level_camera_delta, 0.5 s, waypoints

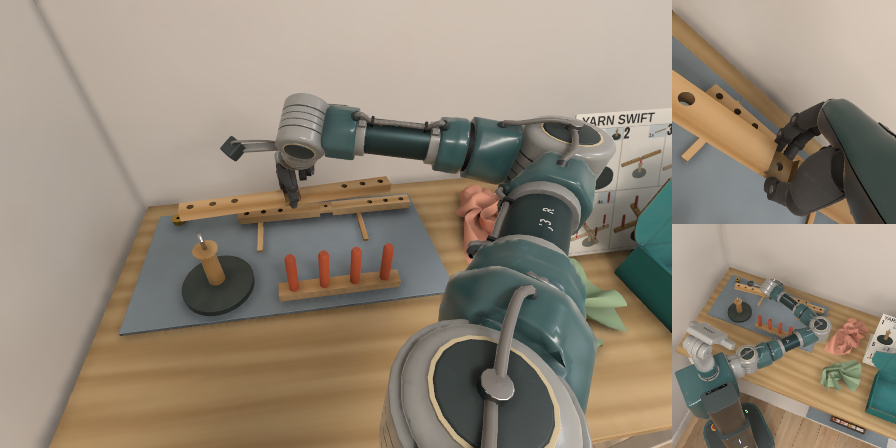R -90 412 521, -1 100 0, -28 0 96, 25, tips 15 26 124, 24 66 125, 6 66 126, -10 42 57, -22 42 51. Base. Head -58 43. Camera 559, 0 69 73, 100 0 0

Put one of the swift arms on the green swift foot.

R418459436500460500486t502519495i499490497m500490496r500500500l501499500 B500500500
